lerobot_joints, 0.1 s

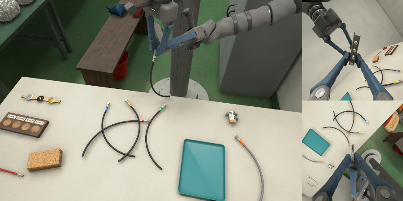R joints 93 9 -70 57 129 -139 -41, 662 -75 297, 7 -7 -100, -65 -76 1, 10. L joints 76 32 -104 107 -38 -59 -86, 626 -53 286, 75 -62 25, -28 -63 -72, 16. Camera 1228 13 753, -61 -13 -78, -16 99 -4
{"right_j1.pos": 93.0, "right_j2.pos": 9.0, "right_j3.pos": -70.4, "right_j4.pos": 57.0, "right_j5.pos": 128.5, "right_j6.pos": -138.9, "right_j7.pos": -41.3, "right_grip.pos": 8, "left_j1.pos": 76.1, "left_j2.pos": 31.5, "left_j3.pos": -104.4, "left_j4.pos": 107.4, "left_j5.pos": -38.1, "left_j6.pos": -59.1, "left_j7.pos": -85.9, "left_grip.pos": 13}

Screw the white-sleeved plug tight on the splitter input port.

{"right_j1.pos": 92.8, "right_j2.pos": 9.0, "right_j3.pos": -70.1, "right_j4.pos": 56.8, "right_j5.pos": 128.0, "right_j6.pos": -138.7, "right_j7.pos": -41.8, "right_grip.pos": 6, "left_j1.pos": 79.3, "left_j2.pos": 30.4, "left_j3.pos": -108.7, "left_j4.pos": 107.4, "left_j5.pos": -37.1, "left_j6.pos": -62.3, "left_j7.pos": -98.1, "left_grip.pos": 0}
